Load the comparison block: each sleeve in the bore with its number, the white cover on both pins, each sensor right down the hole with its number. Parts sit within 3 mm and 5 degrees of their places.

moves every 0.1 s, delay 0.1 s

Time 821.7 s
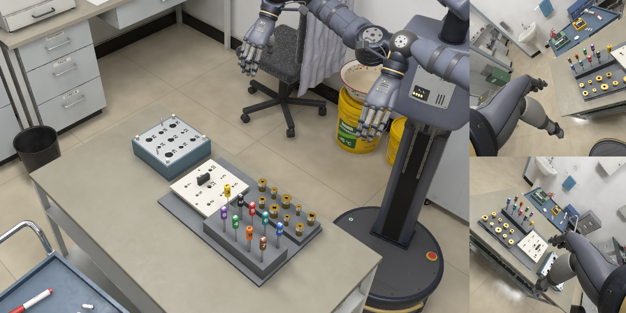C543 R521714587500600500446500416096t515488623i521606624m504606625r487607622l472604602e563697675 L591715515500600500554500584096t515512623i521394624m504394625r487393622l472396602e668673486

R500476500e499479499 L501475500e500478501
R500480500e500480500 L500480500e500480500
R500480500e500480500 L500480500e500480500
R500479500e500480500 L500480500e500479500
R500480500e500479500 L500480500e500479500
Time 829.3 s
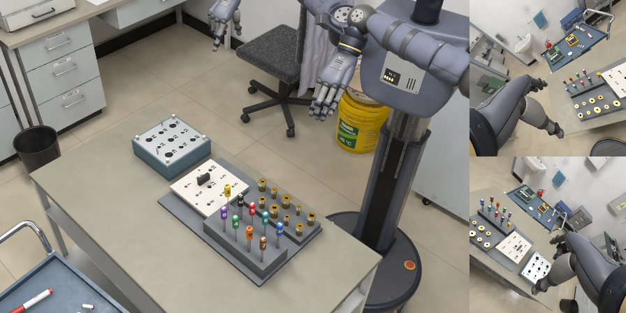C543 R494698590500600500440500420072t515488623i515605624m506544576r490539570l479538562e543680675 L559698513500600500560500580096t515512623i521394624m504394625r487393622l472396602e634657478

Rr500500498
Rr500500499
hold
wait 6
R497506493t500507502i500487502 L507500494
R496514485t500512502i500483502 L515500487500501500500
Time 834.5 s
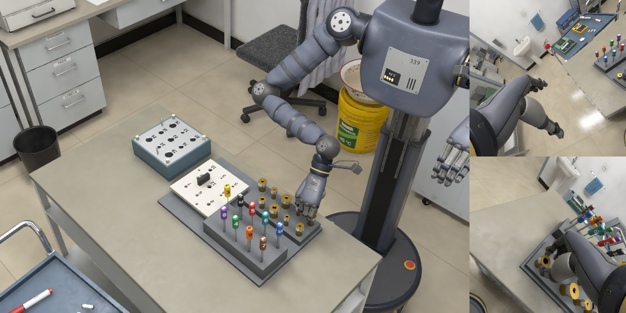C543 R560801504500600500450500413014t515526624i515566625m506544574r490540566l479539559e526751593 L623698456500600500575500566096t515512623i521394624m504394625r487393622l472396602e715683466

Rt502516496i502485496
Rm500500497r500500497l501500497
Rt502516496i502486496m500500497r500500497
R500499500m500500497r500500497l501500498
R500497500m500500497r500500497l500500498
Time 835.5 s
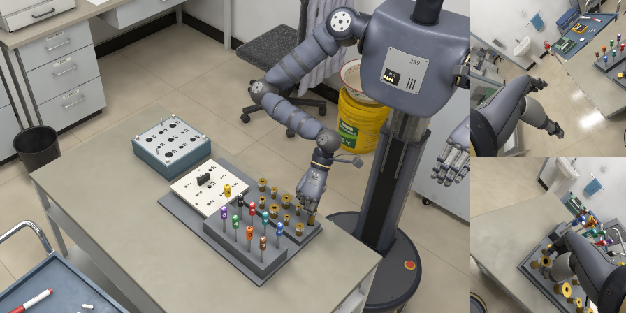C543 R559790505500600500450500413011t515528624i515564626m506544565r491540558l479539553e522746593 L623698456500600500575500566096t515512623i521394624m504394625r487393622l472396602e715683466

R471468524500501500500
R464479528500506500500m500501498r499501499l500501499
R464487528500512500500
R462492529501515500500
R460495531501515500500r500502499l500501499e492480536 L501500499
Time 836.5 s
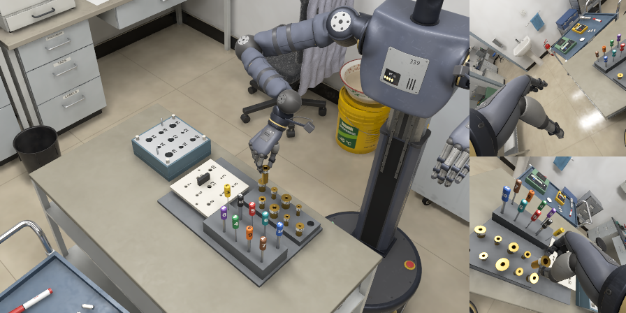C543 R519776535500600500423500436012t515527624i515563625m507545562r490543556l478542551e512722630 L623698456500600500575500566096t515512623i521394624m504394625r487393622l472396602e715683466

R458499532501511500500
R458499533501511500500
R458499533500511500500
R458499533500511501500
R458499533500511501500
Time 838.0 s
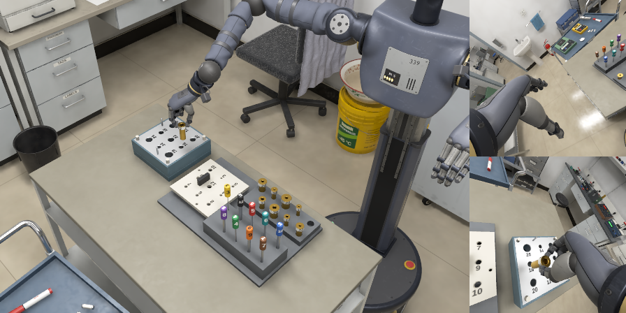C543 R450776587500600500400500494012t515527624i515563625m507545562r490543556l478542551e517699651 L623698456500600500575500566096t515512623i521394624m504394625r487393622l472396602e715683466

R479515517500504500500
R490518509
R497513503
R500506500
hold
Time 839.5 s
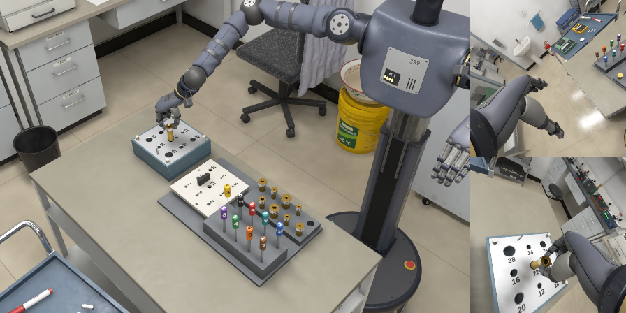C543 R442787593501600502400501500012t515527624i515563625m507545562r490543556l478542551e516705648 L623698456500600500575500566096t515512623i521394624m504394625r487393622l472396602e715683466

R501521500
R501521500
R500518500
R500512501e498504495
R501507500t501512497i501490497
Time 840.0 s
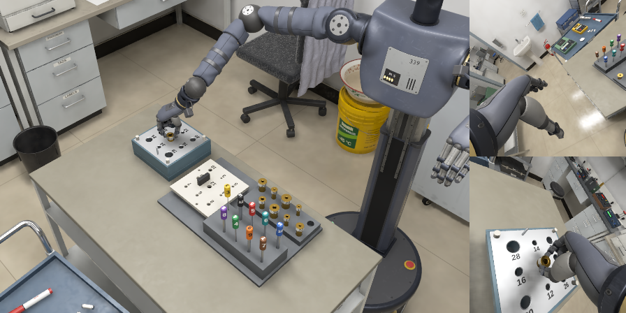C543 R442797593501600502400501500012t515527624i515563625m507545562r490543556l478542551e515710645 L623698456500600500575500566096t515512623i521394624m504394625r487393622l472396602e715683466

R500502500t500504499i500496499
R501502500t500499500i500501500
R500500500t500498500i500502500
R500500500t500497500i500503500
Rt500496500i500504500
Rt500494500i500506500m500499505r500498504l500498504
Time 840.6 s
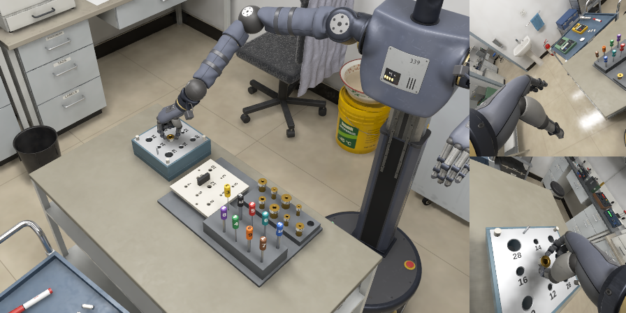C543 R442798593501600502400501500017t515524625i515567626m507545562r490543556l478542551e515711645 L623698456500600500575500566096t515512623i521394624m504394625r487393622l472396602e715682466

Rt500497500m500499506r500499504l500499503
Rm500500506r500498507l501498506
R500497500m500500506l500500503
R500488500m500500506r500500504l500500503
R503478497t500502500i500499500m500499504r500500502l500500502
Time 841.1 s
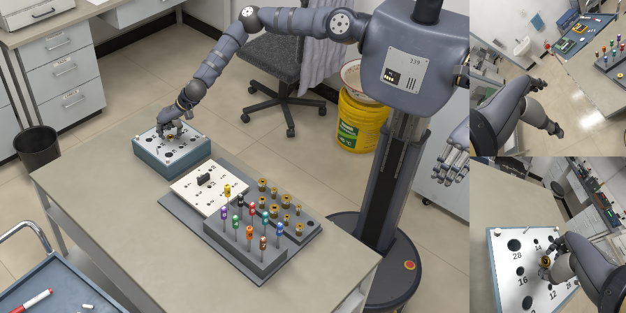C543 R442797593501600502400501500022t515521625i515572626m507544571r490540563l478540557e515710645 L623698456500600500575500566096t515512623i521394624m504394625r487393622l472396602e715682466

R513473488m500500502r500500502
R523475478500497500500
R530485472500491500500r500500501l501500501
R535495468500487500500
R537500466499487499500l500499501
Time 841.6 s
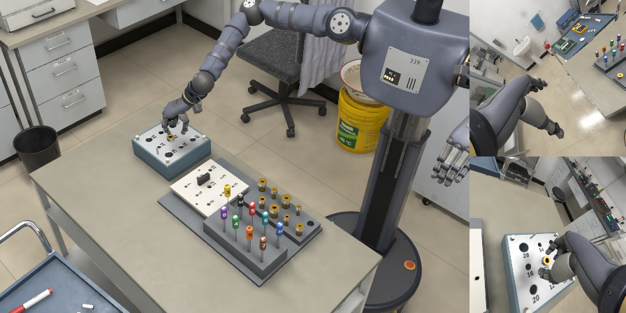C543 R452786583500600502400500491020t515522625i515572626m507543574r490541566l479540559e516704648 L623698456500600500575500566096t515512623i521394624m504394625r487393622l472396602e715682466

R539502464499488499500l500499501
R540502463500488500500
R540501462500489500500
R540501462500489499500
R539502462499489499500
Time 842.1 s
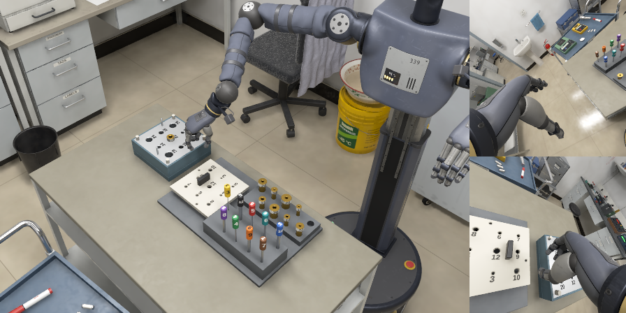C543 R474787564500600501405500470020t515522625i515572626m507543574r490540566l479539560e515710644 L623698456500600500575500566096t515512623i521394624m504394625r487393622l472396602e715682466

R539502463499489500500e495516483
R540501463500488500500
R540501463500488500500
R540502463500489500500
R540502463500489500500
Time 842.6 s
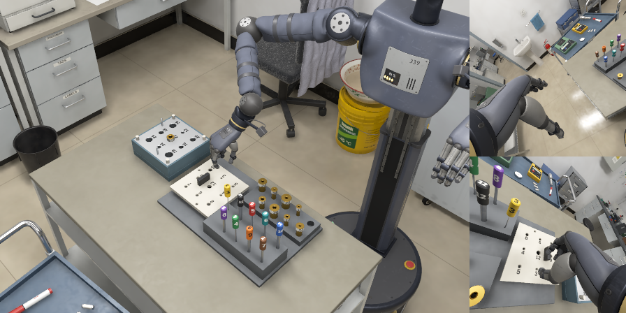C543 R496788544500600501414500450020t515522625i515572626m507543574r490540566l479539560e513721634 L623698456500600500575500566096t515512623i521394624m504394625r487393622l472396602e715683466

R540501462500489500500
R540501462499489499500
R540502463499489499500e501520467
R540502463500489500500
R539501463500488500500
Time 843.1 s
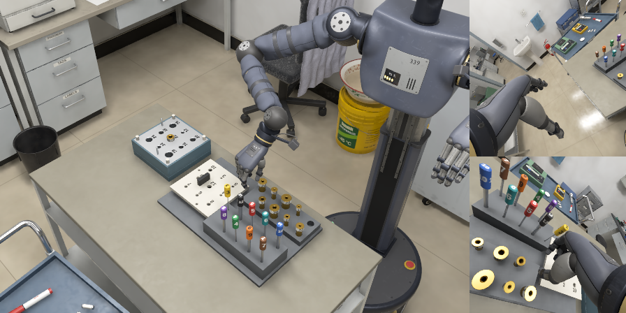C543 R518789524500600501426500433020t515522625i515572626m507543574r490540566l479539560e513734616 L623698456500600500575500566096t515512623i521394624m504394625r487393622l472396602e715683466

R540501463500488500500
R539501463499489500500
R539501464499488500500e509512462
R537503466500488500500e509509463
R534507468500490500500e511510467
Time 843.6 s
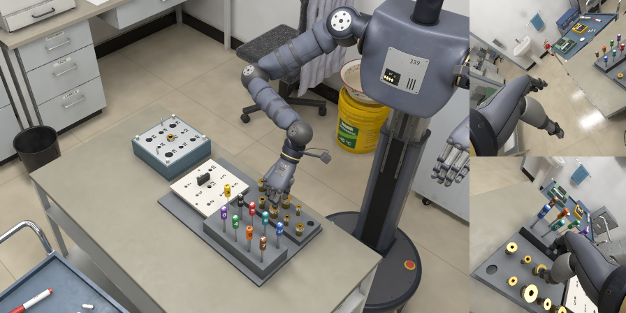C543 R539789504500600500442500418020t515522625i515572626m507543574r490540566l479539560e518742596 L623698456500600500575500566096t515512623i521394624m504394625r487393622l472396602e715683466

R528511474499492500500
R518515483
R509517492
R504513498500500499500
R501506500
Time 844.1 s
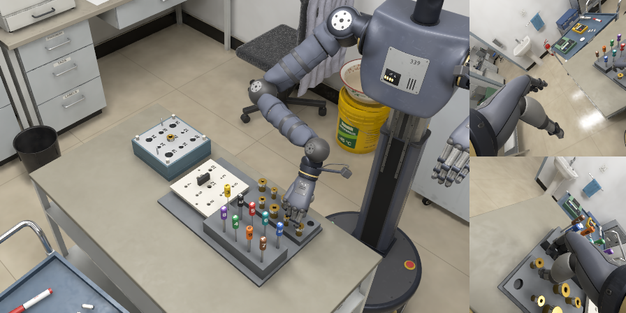C543 R550796494500600500450500413020t515522625i515572626m507543574r490540566l479539560e524747587 L623698456500600500575500566096t515512623i521394624m504394625r487393622l472396602e715683466

R499502500
hold
hold
hold
hold
R500506501
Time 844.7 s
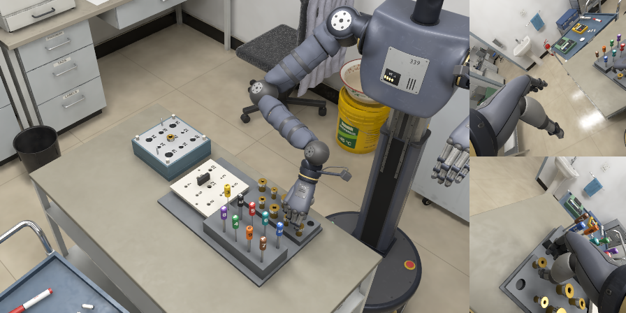C543 R550797494500600500450500413020t515522625i515572626m507543574r490540566l479539560e524747588 L623698456500600500575500566096t515512623i521394624m504394625r487393622l472396602e715683466

R500512501t500505500i500495500
R500511501t500512500i500488500
R500506500t500505499i500494499l500500499
Rt500501500i500496500l501500500
Rt500505498i501493498
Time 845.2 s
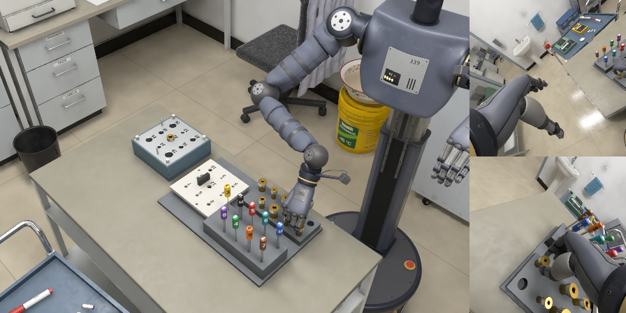C543 R550801494500600500450500413012t515528625i515565626m507544574r490540566l479539559e525748588 L623698456500600500575500566096t515512623i521394624m504394625r487393622l472396602e715683466

Rt501511497i502488497m500500497r500500498l500501498
Rt502516495i503485495r500500497l500500497
Rt502515496m500500497
Rm500500497r500500497l501501498
R500498500m500500497r500500497l501501498
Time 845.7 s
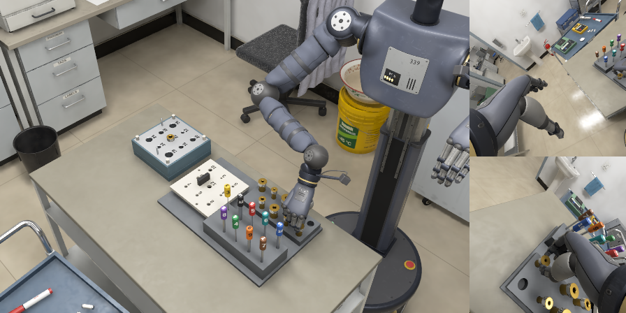C543 R550801494500600500450500413009t515529624i516563625m507544571r490540563l479539557e525748588 L623698456500600500575500566096t515512623i521394624m504394625r487393622l472396602e715683466

R500496500i501486496m500500497l501501498
R500488500m500500497r500500497l500500498
R500477501
R497463504m500500497r500501497l500500498e488485500
R492456510e484480504
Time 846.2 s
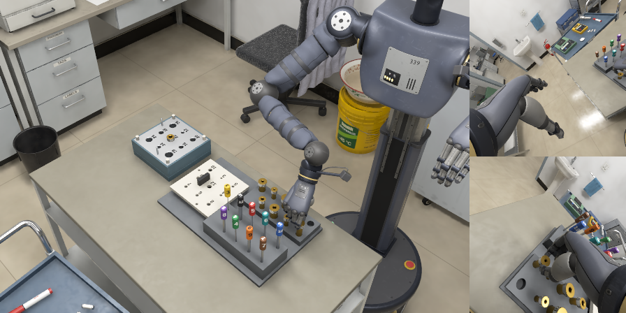C543 R550795495500600500450500413010t515529624i515563626m507544566r490540559l479540554e522745588 L623698456500600500575500566096t515512623i521394624m504394625r487393622l472396602e715683466

R481460521500501500500e481479518
R472471532500502500500m500501498r499501498l500501499e481480533
R466481539500507500500e484482541
R465488541500512500500e489484542
R464494542501512500500e491482544
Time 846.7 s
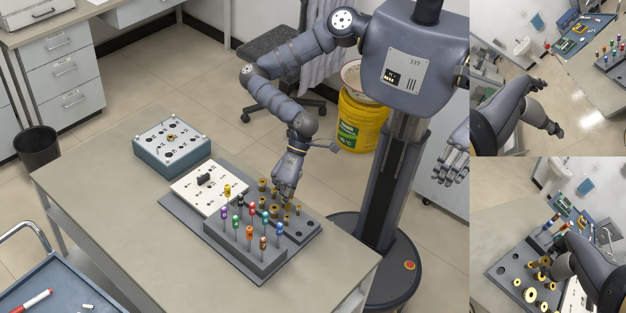C543 R536778509500600499444499417010t515529624i515563626m507545563r490542556l478541552e513735605 L623698456500600500575500566096t515512623i521394624m504394625r487393622l472396602e715683466

R465497542501510500500e493479546
R464497541500509500500e496476547
R464498541500509500500e499474546
R464498543501509500500e501471544
R464498543501508500500e503468542
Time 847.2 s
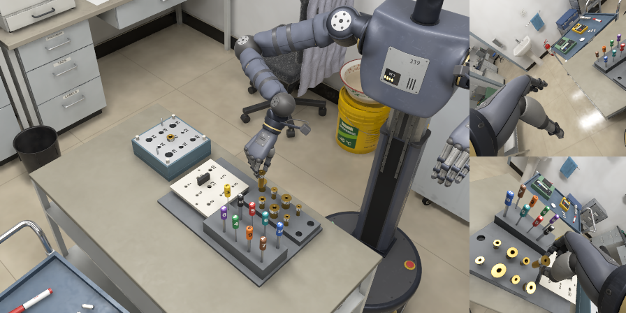C543 R517777532500600500429500429010t515529624i515563626m507545563r490542556l478541552e512721630 L623698456500600500575500566096t515512623i521394624m504394625r487393622l472396602e715682466

R464498542500508500500
R464498541500509500500
R464498541500509500500
R464498542500508500500
R464498542500508500500
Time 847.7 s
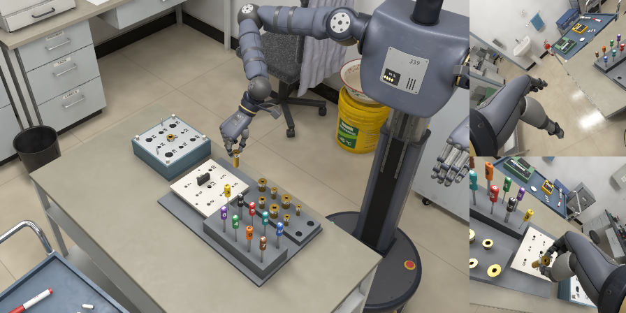C543 R497776554500600500419500441010t515529624i515563626m507545563r490542556l478541552e516703649 L623698456500600500575500566096t515512623i521394624m504394625r487393622l472396602e715683466

R464498542500508500500
R464498542500509500500
R464498542500509500500
R464499542500510501500
R465500541500510501500
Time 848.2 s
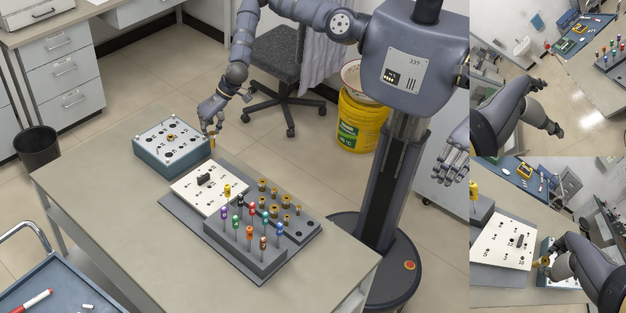C543 R477775577500600500411500455010t515529624i515563626m507545563r490542556l478541552e522688657 L623698456500600500575500566096t515512623i521394624m504394625r487393622l472396602e715683466

R467505539500509500500
R470512535501506500500
R480518523
R491519510500501500500
R498514503
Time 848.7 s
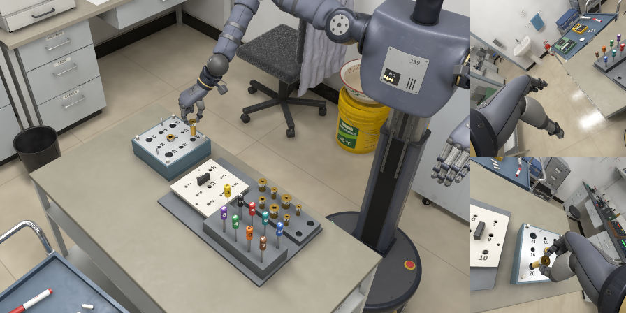C543 R462782594500600500406500465010t515529624i515563626m507545563r490542556l478541552e522688657 L623698456500600500575500566096t515512623i521394624m504394625r487393622l472396602e715683466

R500507500
hold
hold
hold
hold
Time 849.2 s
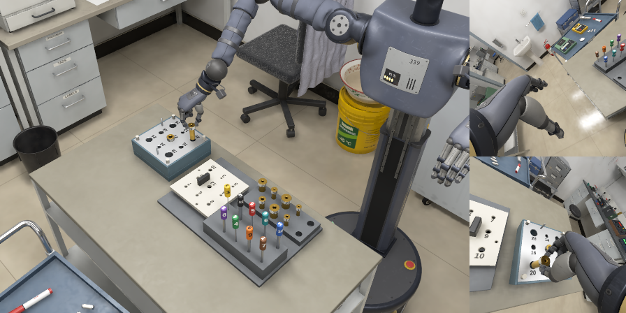C543 R462785594500600500406500466010t515529624i515563626m507545563r490542556l478541552e521689657 L623698456500600500575500566096t515512623i521394624m504394625r487393622l472396602e715683466

R501501499
R501502499500500501500
R501505499
R501509500
R501516500
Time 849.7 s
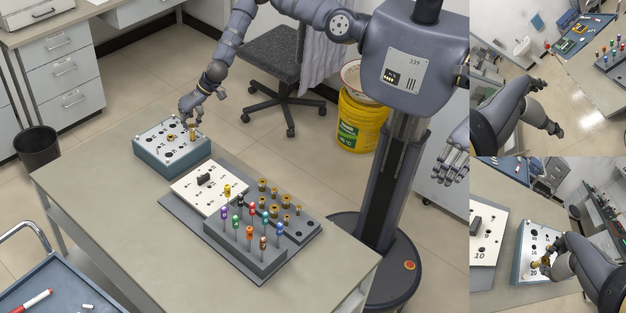C543 R462786593499600500406499466010t515529624i515563626m507545563r490542556l478541552e521690656 L623698456500600500575500566096t515512623i521394624m504394625r487393622l472396602e715683466

R500521500
R500521500
R500518500
R501512500
R501507500t502511498i502489497r500501500l500500499
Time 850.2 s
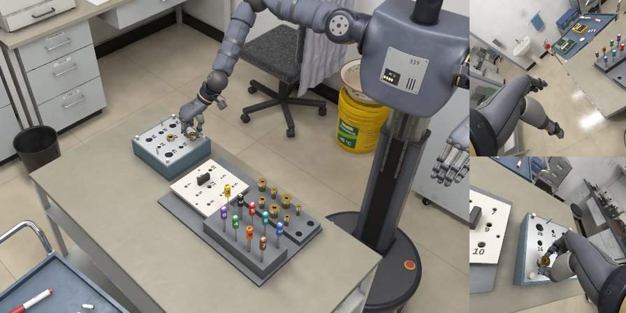C543 R462797593499600500406499466010t515529624i515563626m507545563r490542556l478541552e519697654 L623698456500600500575500566096t515512623i521394624m504394625r487393622l472396602e715683466

R500503500t501504499i501496499l500500499
R500501500t500499500i500501500r500499500l500500501
Rt500498500i500502500r500499500l500500501
Rt500497500i500503500
Rt500496500i500504500
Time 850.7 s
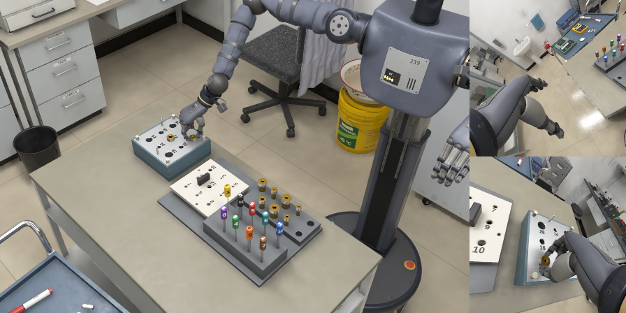C543 R462798593499600500406499466014t515527624i515566626m507545563r490542556l478541552e519697653 L623698456500600500575500566096t515512623i521394624m504394625r487393622l472396602e715683466

Rt500495500i499506500m500499505r500499504l500500502
Rt500497500m500499506l501497503
Ri500502500m499500506r500499507l501498504
R500498500m499500506l501500502
R500490500m500500505r500500504l501500502
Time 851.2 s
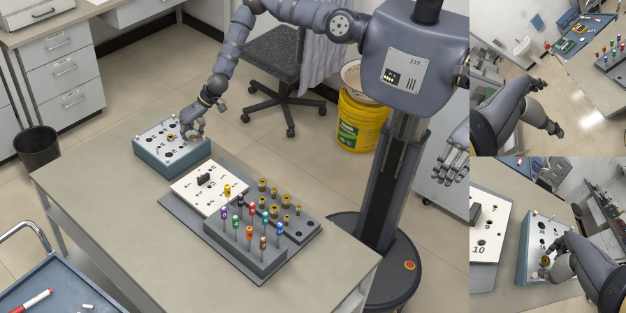C543 R462798593499600500406499466021t515522624i515572626m506544570r490540563l478539556e519697653 L623698456500600500575500566096t515512623i521394624m504394625r487393622l472396602e715683466

R502480498m500499503r500500502l500500502
R511473491m500500502r500500502
R520472483500499500500t501504500i500496500l500500503
R529482474500494499500t501505499i501494499l501500502
R535494468500489499500t500503500i500496500
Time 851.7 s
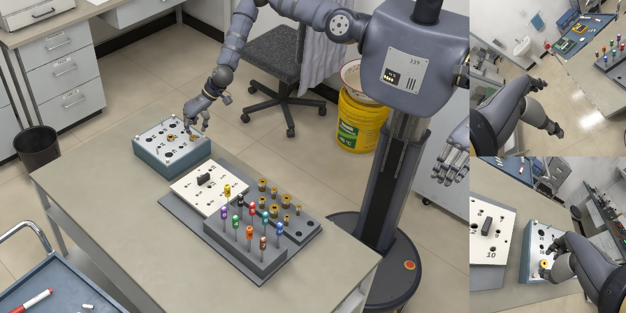C543 R470786587499600500407499462016t515525624i516568626m506543574r490540566l479539559e520691656 L623698456500600500575500566096t515512623i521394624m504394625r487393622l472396602e715683466

R537500465500489500500t500504500i500495499
R538502464500490500500t500507499i500492498m500500497r500500497l500500498
R539502464500491500500t500499500i500501500m500500501r500501500l500500501
R539502464500491500500m500500501r500500501l500500501
R539502464500491499500t500496501i499505501
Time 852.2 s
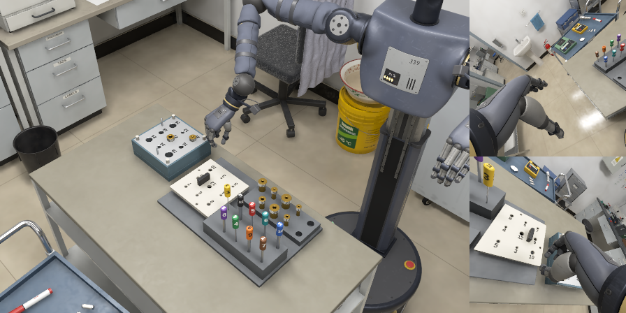C543 R491787568499600500416499446012t515528624i516566625m506543574r490540566l479539560e518699652 L623698456500600500575500566096t515512623i521394624m504394625r487393622l472396602e715683466

R539502465500491499500
R538502465500491500500e492526481
R538502464500491500500
R539502464500491500500
R539503465500491500500
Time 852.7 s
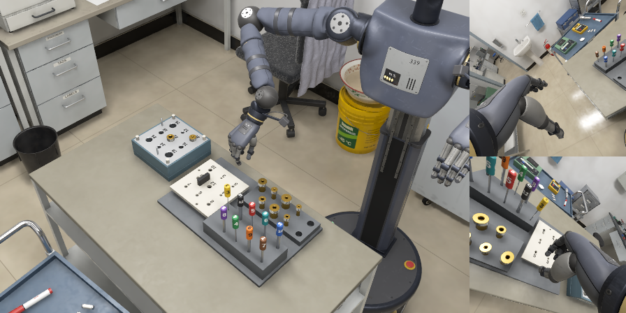C543 R512788549499600500426500432014t515526625i515567625m506544574r490540566l479539560e514714641 L623698456500600500575500566096t515512623i521394624m504394625r487393622l472396602e715683466

R539502464500491500500
R539502465500491500500
R539501465500491499500e499528464
R538501464500491499500e501527461
R538502464500490500500e504526459
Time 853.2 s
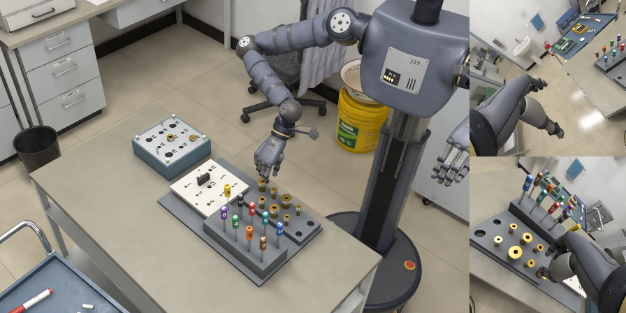C543 R533789530500600500439500421014t515526625i515567625m506544574r490540566l479539560e513731622 L623698456500600500575500566096t515512623i521394624m504394625r487393622l472396602e715683466

R538504466500490500500e507525460
R535507468500492500500e509523462
R530511473500494500500e510520468
R520515482499496500500
R509517492
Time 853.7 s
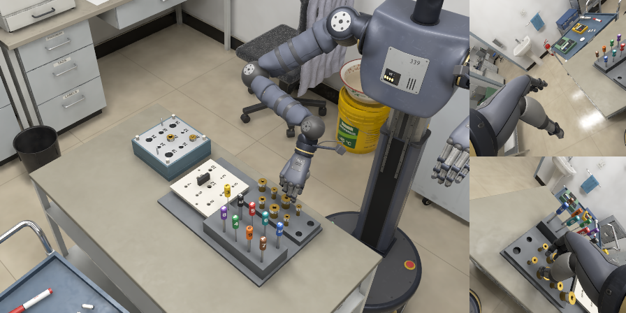C543 R550793514500600500450500413014t515526625i515567625m506544574r490540566l479539560e518743604 L623698456500600500575500566096t515512623i521394624m504394625r487393622l472396602e715682466

R503513498
R501506500
hold
R500501500
hold
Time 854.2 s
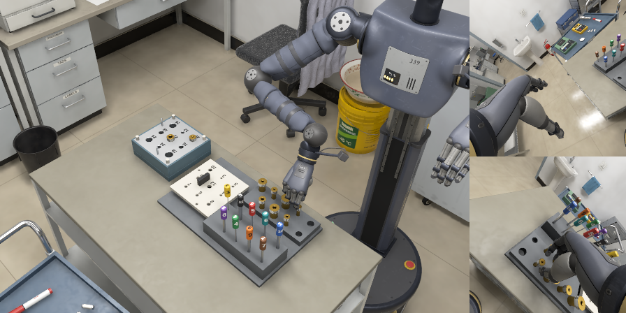C543 R551797514500600500450500413014t515526625i515567625m506544574r490540566l479539560e520744604 L623698456500600500575500566096t515512623i521394624m504394625r487393622l472396602e715683466

hold
hold
R500506501
R500512500t500506500i500496500
R501511500i500495500
R500506500t500506500
